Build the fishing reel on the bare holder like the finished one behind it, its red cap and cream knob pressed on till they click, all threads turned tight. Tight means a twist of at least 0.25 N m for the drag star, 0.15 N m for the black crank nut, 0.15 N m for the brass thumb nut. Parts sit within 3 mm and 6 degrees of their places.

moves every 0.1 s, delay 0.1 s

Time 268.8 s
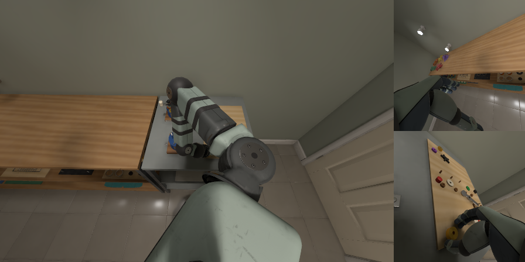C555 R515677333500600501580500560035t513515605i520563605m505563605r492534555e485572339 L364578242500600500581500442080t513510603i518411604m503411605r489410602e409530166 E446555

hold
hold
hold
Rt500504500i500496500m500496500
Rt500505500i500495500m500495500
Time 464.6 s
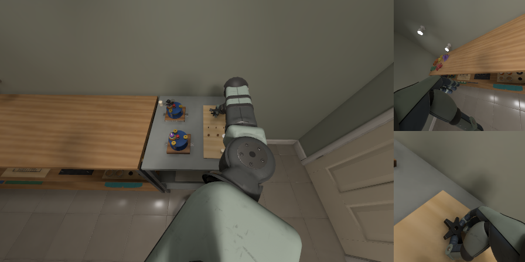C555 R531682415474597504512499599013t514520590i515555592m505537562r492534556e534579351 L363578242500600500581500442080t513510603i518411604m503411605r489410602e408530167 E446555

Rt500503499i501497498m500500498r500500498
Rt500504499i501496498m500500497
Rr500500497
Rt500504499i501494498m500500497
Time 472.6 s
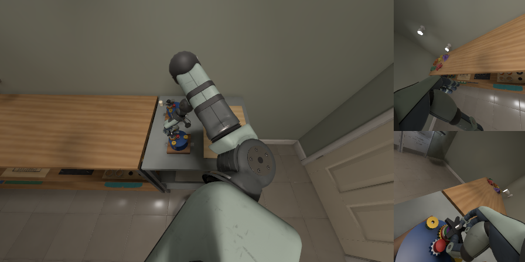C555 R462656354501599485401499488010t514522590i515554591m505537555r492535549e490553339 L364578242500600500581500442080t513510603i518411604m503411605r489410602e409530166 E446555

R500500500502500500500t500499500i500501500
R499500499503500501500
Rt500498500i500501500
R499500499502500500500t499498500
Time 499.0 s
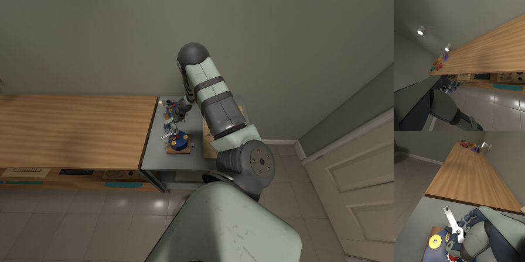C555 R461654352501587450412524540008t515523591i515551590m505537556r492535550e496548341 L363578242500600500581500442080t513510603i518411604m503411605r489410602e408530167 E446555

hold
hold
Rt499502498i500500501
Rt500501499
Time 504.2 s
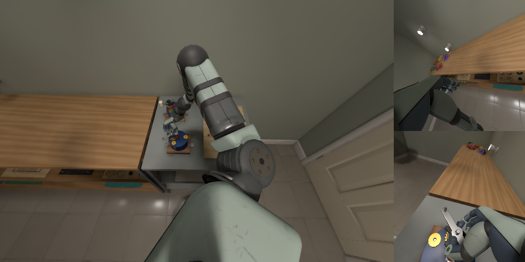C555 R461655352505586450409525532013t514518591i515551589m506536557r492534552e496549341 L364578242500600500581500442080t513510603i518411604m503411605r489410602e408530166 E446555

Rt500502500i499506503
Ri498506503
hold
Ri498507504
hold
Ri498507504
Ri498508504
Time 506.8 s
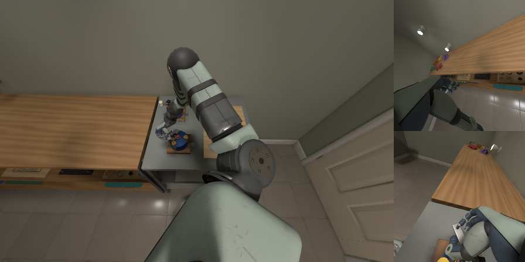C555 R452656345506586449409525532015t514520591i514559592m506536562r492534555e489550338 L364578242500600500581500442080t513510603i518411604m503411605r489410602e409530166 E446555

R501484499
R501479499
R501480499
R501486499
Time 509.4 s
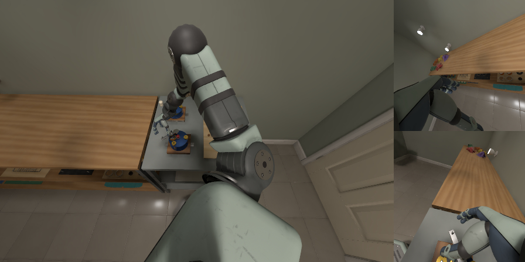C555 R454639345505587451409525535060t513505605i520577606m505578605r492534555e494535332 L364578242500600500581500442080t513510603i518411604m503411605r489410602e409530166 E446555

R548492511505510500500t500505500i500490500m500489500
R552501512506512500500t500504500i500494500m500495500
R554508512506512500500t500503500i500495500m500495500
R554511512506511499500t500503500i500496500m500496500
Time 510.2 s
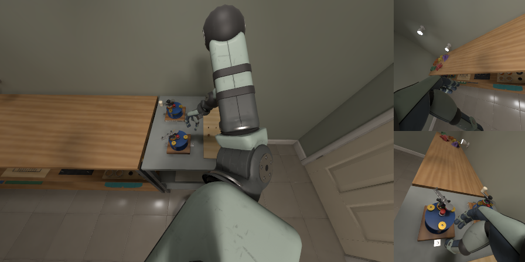C555 R494641355493594466425517564033t513517605i520562605m505562605r492534555e514530336 L364578242500600500581500442080t513510603i518411604m503411605r489410602e408530166 E446555

R551516511506511498500
R551515512506511498500
R551515511506511498500
R551516511506511497500
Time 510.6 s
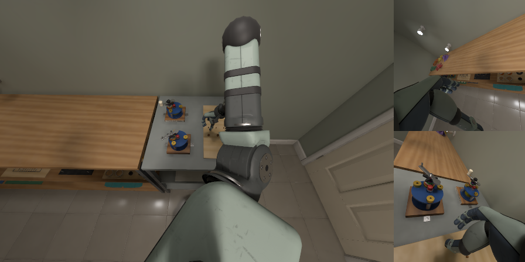C555 R515648361491596476437513576032t512517605i520561606m505562605r492534556e526536341 L363578242500600500581500442080t513510603i518411604m503411605r489410602e408530166 E446555

R551516511506511497500
R550516511506511497500
R550516511506511497500
R551516511505511497500
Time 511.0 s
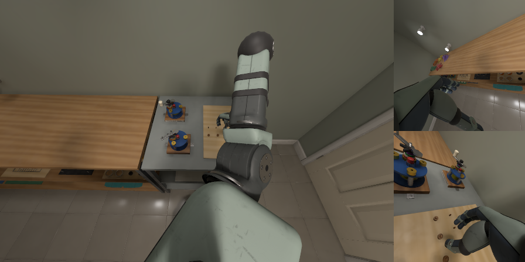C555 R536655366491598485450509586032t512517605i520561606m505562605r492534556e539544344 L363578242500600500581500442080t513510603i518411604m503411605r489410602e408530166 E446555

R551515511505511496500
R550515511506510496500
R549515511506510496500
R548516510505510496500
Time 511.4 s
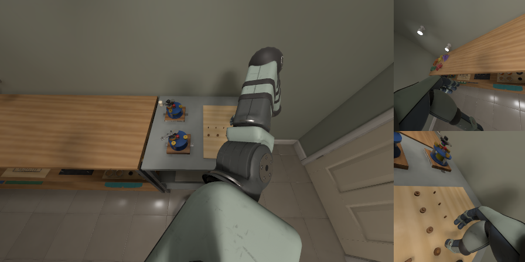C555 R557662372494600494464504593032t512517605i520561606m505562605r492534556e549554344 L363578242500600500581500442080t513510603i518411604m503411605r489410602e408530166 E446555

R542517509504509496500
R533518507503507497500
R519516504502504498500
R508512501
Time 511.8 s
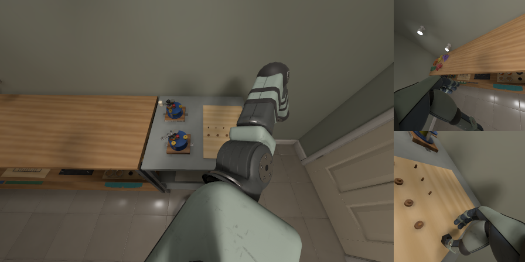C555 R574669376498600500477500597032t512517605i520561606m505562605r492534556e558563343 L363578242500600500581500442080t513510603i518411604m503411605r489410602e408530166 E446555

R502506499
hold
hold
hold
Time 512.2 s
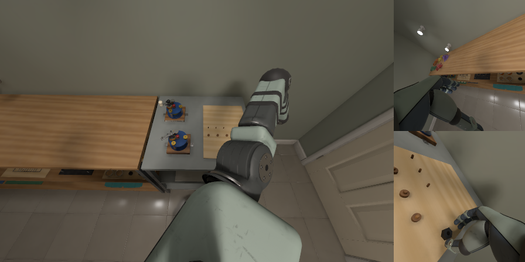C555 R577673377499600500478500598032t512517605i520561606m505562605r492534556e560566342 L363578242500600500582500442080t513510603i518411604m503411605r489410602e408530166 E446555

hold
hold
R499499498
hold
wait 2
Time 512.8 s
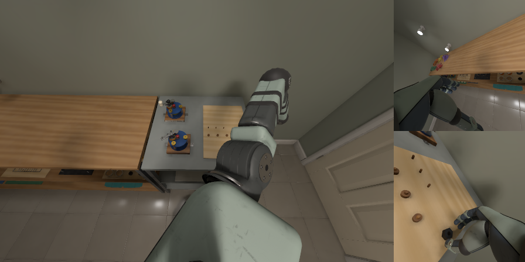C555 R576673376499600500478500597032t512517605i520561606m505562605r492534556e560566342 L363578242500600500581500442080t513510603i518411604m503411605r489410602e408530166 E446555

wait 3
R500501499
R500504499
R500509500
R500512500501501500500
R500511499
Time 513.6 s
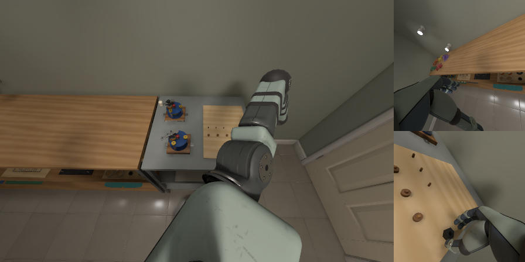C555 R576675377499600500478500597032t512517605i520561606m505562605r492534556e561567342 L363578242500600500581500442080t513510603i518411604m503411605r489410602e408530167 E446555

R500508499
R500504499
hold
hold
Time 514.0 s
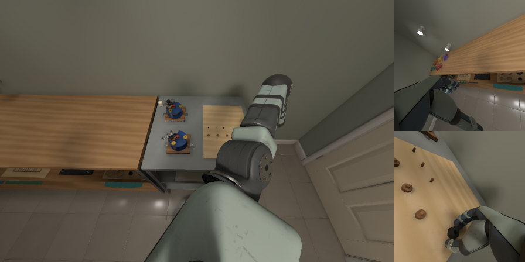C555 R576679377500600501479499598032t512517605i520561606m505562605r492534556e563570341 L363578242500600500581500442080t513510603i518411604m503411605r489410602e408530166 E446555

Rt500503500i500497500m500498500
Rt500506500i500494500m500495500
Ri500494500m500495500
Rt500506500i500494500m500495500
Rt500505500i500494500m500495500
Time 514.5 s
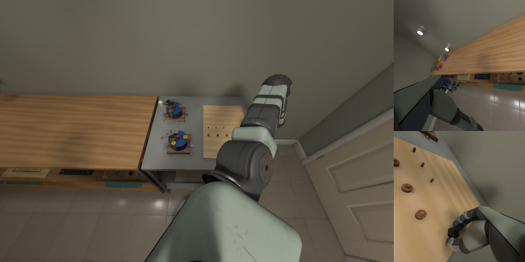C555 R576679377500600501479499598023t513521605i520556606m505558605r492534556e563570341 L363578242500600500582500442080t513510603i518411604m503411605r489410602e408530167 E446555

Rt500501500i500499500m500495500
Rt500503499i500497499m500499499
Rt501507498i500496499m500498499r500500499
Rt501512497i499494498m500497498r500500497
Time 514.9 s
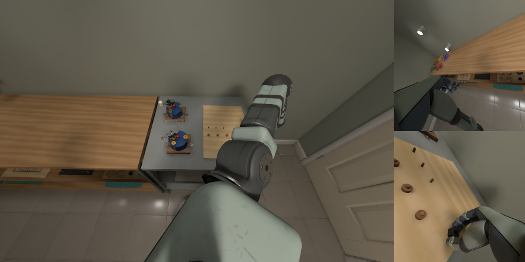C555 R576679377500600501479499598020t512521605i520554606m505554606r492534556e563570341 L363578242500600500581500442080t513510603i518411604m503411605r489410602e408530167 E446555

hold
Rm500496498
Rm500496499r500500498
Rr500500498
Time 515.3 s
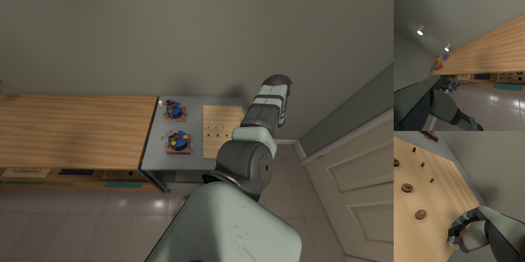C555 R576679377500600501479499598018t512523605i520553605m505554605r492534553e563570341 L363578242500600500581500442080t513510603i518411604m503411605r489410602e408530167 E446555

hold
Rr500500498
R500498499
R500494499
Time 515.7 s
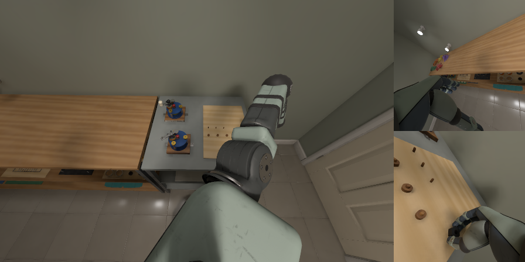C555 R576679377500600501479499598018t512523605i520553605m505554605r492534551e563570341 L363578242500600500581500442080t513510603i518411604m503411605r489410602e408530167 E446555

R499488498500499500500r500501498
R492480497500497500500
R481473495500494500500
R467473492500490500500
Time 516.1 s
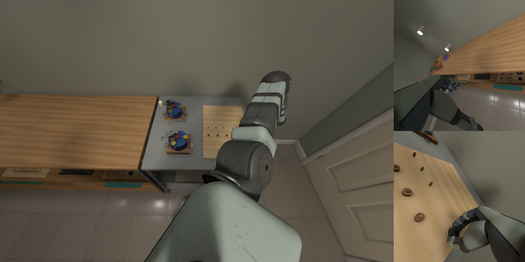C555 R575674377499600501477499597018t512523605i520553605m505554605r492535548e560567342 L363578242500600500581500442080t513510603i518411604m503411605r489410602e408530166 E446555

R455478489500487500500r500501499e479474505
R449481487500485500500e480476503
R447482487500484500500
R447482487500483500500
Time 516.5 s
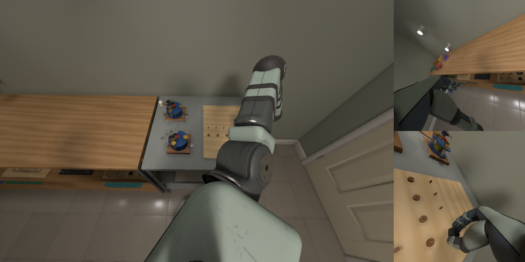C555 R558665373500600501461499592018t512523605i520553605m505554605r492536547e552556344 L363578242500600500582500442080t513510603i518411604m503411605r489410602e408530166 E446555

R447482488500484501500
R447483488500484501500
R447483487500484500500
R447482487500484500500
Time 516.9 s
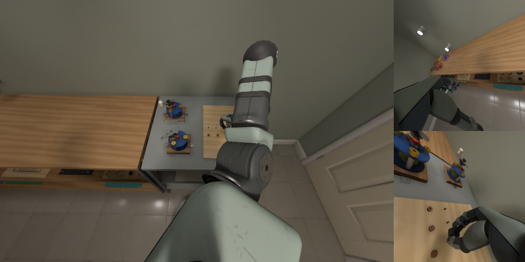C555 R536658368500600501440499580018t512523605i520553605m505554605r492536547e541547345 L363578242500600500582500442080t513510603i518411604m503411605r489410602e408530166 E446555

R447482487500484500500
R447482487500484500500
R448483487499484500500
R448483488499484501500
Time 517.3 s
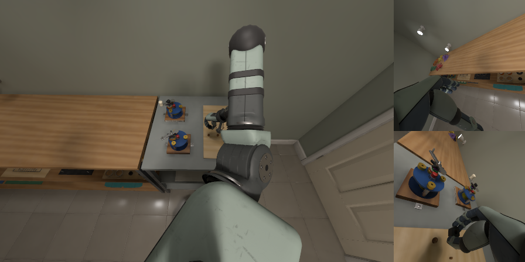C555 R513651363500600502423499564018t512523605i520553605m505554605r492536547e528539343 L363578242500600500582500442080t513510603i518411604m503411605r489410602e408530166 E446555

R447483488500484501500
R447485488500483500500
R447487487500483500500
R446490488500484501500
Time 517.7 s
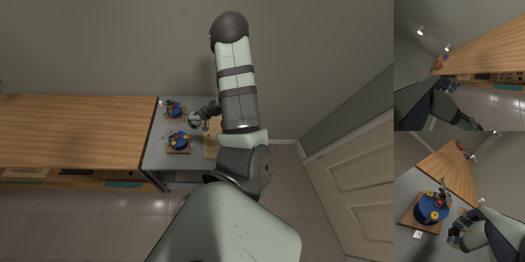C555 R491644358500600501410499544018t512523605i520553605m505554605r492536547e514532338 L363578242500600500582500442080t513510603i518411604m503411605r489410602e408530166 E446555

R447493488500484501500
R452499489500485500500
R461504490500488500500
R475507494500492501500
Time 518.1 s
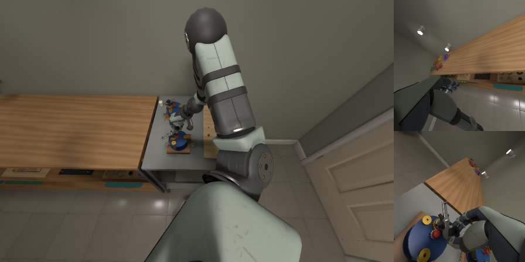C555 R469642354499600501403499522018t512523605i520553605m505554605r492536547e501530333 L364578242500600500582500442080t513510603i518411604m503411605r489410602e409530166 E446555

R488508497
hold
R501501499500500500500
hold
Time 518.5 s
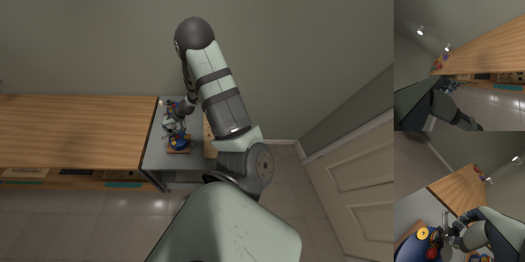C555 R462644352499600501401499515018t512523605i520553605m505554605r492536547e497533333 L364578242500600500581500442080t513510603i518411604m503411605r489410602e409530166 E446555

hold
R501500500
hold
Rt502510498
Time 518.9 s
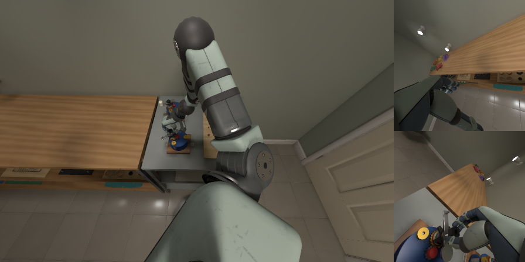C555 R462644352499600501401499515018t512523605i520553605m505554605r492536547e497533333 L364578242500600500582500442080t513510603i518411604m503411605r489410602e409530166 E446555

hold
hold
hold
hold
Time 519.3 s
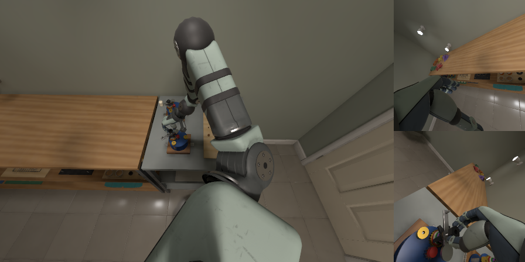C555 R462645352499600501401499515018t513523605i520553605m505554605r492536547e497533333 L364578242500600500581500442080t513510603i518411604m503411605r489410602e409530166 E446555

hold
R501499500
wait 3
R502501500501500501500
R502503500501499502500
R502504500
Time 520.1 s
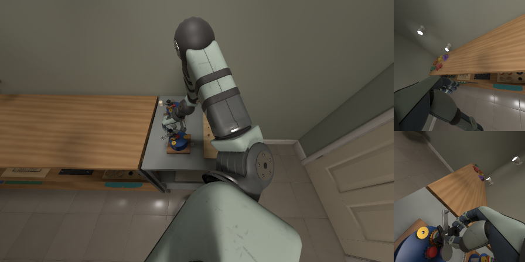C555 R462645352499600501401498515018t513523605i520553605m505554605r492536547e497534333 L364578242500600500581500442080t513510603i518411604m503411605r489410602e409530166 E446555

R501503500
hold
hold
hold
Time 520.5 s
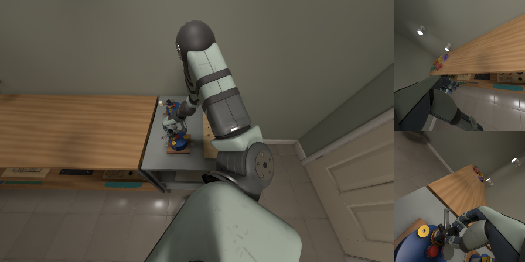C555 R462646352497600501401497514018t513523605i520553605m505554605r492536547e497535334 L364578242500600500581500442080t513510603i518411604m503411605r489410602e409530166 E446555

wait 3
R501500499499500500500
hold
R501501499
R501502499
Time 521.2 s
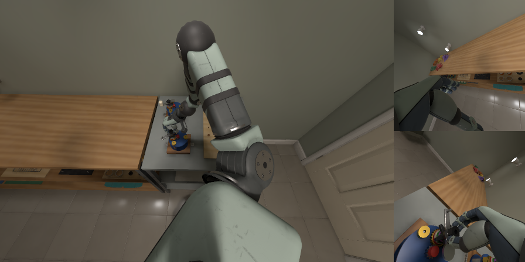C555 R462646352497600500401497514018t513523605i520553605m505554605r492536547e498535335 L364578242500600500581500442080t513510603i518411604m503411605r489410602e409530166 E446555

R501504499
R501504499
R501503500
R501503500
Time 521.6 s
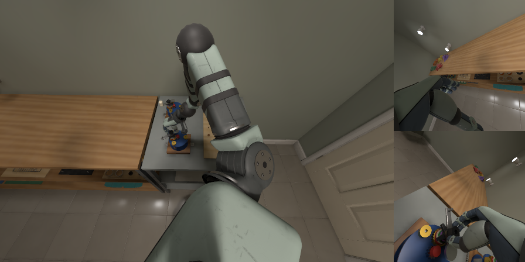C555 R462648352497600500401497514018t513524605i520554605m505554605r492536547e497537335 L364578242500600500581500442080t513510603i518411604m503411605r489410602e409530166 E446555

Rt500508498i500495499m500496498
Rt500509498m500495498
Rt500510497
Ri499495499
R501501500t500508498i499496499m500497499
R499501500t500502500i500499500m500499500
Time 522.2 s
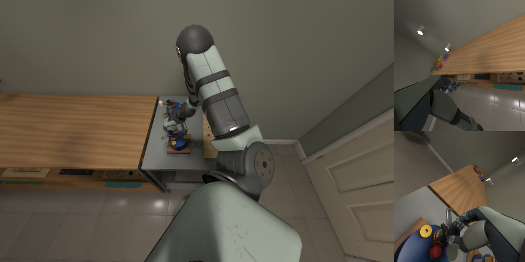C555 R462648352497600500401497514017t513523605i521553606m505554605r492536547e497537336 L364578242500600500581500442080t513510603i518411604m503411605r489410602e408530166 E446555

R498500500t500499500i500501500m500501500
R497500501
R496499501500500499500i500502500m500502500
R495499500t500501500i500502500
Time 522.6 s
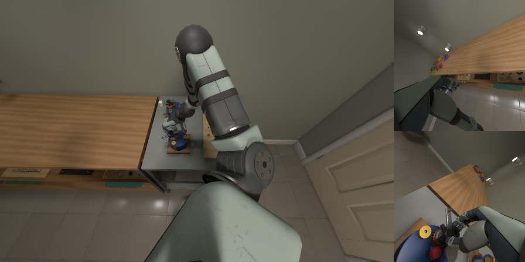C555 R461648352497600500401497514021t514520605i521554606m505555605r492536547e496537336 L363578242500600500581500442080t513510603i518411604m503411605r489410602e408530167 E446555

R495498500t499500500i500504500m500503500
R495498501t499498499i500507500m500506500r500499502
R495498501501500499500t499497499i500509500m500509500r500498505
Rt499495498i500511499m500511500r500498505
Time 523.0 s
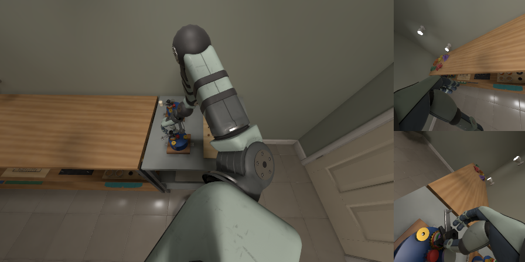C555 R459648353499600500401499514032t514514605i521558606m506558605r492536548e495537335 L363578242500600500581500442080t513510603i518411604m503411605r489410602e408530167 E446555

Rt498496498r500499505
Rt498498499i499504500m500504500
Rr500500503
R500500498t499501500
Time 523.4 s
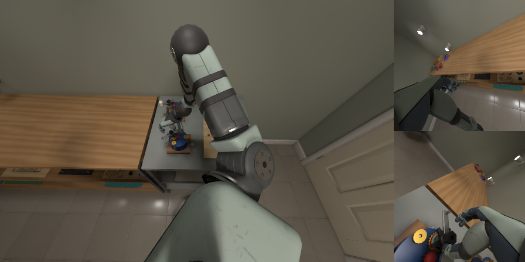C555 R459648353500600501401499515049t512507603i520569605m506569605r492534554e494537334 L364578242500600500581500442080t513510603i518411604m503411605r489410602e409530166 E446555

R495500494t500502501
R490500490t501503501
R486499492
R483499498t501507501
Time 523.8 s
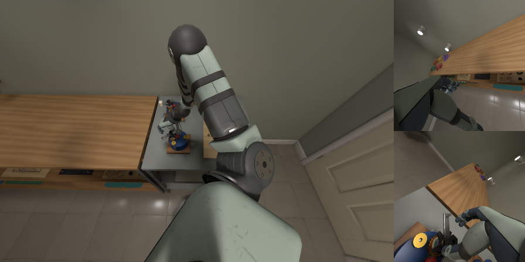C555 R457648351500600501401500515051t512505604i520569605m506569605r492534556e492536332 L364578242500600500581500442080t513510603i518411604m503411605r489410602e408530166 E446555

R485499507t501509500
R490500515t498510500
R500500518t495508500
R510500517t493504500
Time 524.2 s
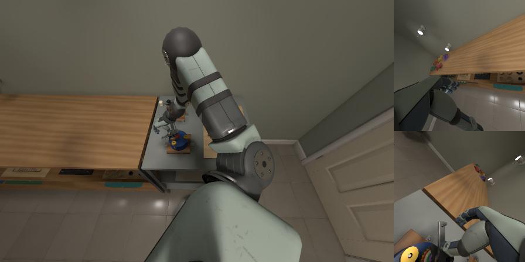C555 R451648353500600501401499515045t518511605i520569605m506569605r492534556e490537332 L364578242500600500582500442080t513510603i518411604m503411605r489410602e409530167 E446555

R517500508t496500500
R519500500t498497500
R515500490t500495500
R509499485t502495500
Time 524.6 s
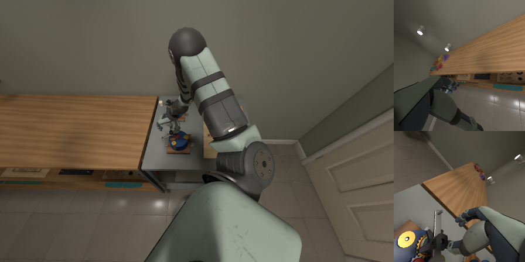C555 R456648356500600501401499514040t510515604i520569605m506569605r492534556e493538334 L364578242500600500581500442080t513510603i518411604m503411605r489410602e409530166 E446555

R500499483t504495500
R492499484t507496500
R485499489t508500500
R482499496t508504500
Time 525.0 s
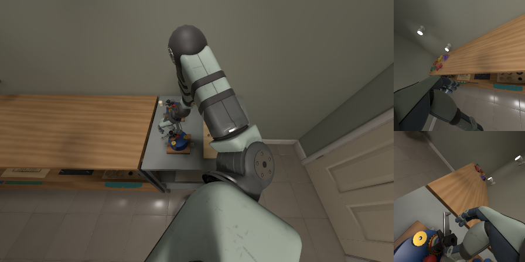C555 R457649351500600501401500514051t508505604i520569605m506569605r492534556e492537332 L364578242500600500581500442080t513510603i518411604m503411605r489410602e408530166 E446555

R483499506500500501500t505507500
R488499514t500509500
R499499517t497509500
R509500517t493506500
